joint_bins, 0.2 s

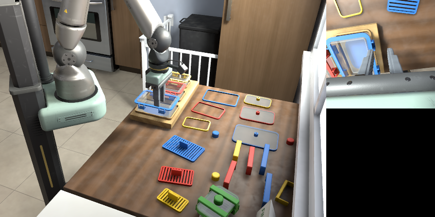R joints 10 12 -34 134 12 36 -6, 297 -231 119, 0 0 -100, -74 -68 0, 26. Torso joints 495. Base. Camera -36 -1087 686, 31 78 -55, 93 -37 1

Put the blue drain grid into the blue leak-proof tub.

152 153 130 99 147 138 111 70 128 128 128 128
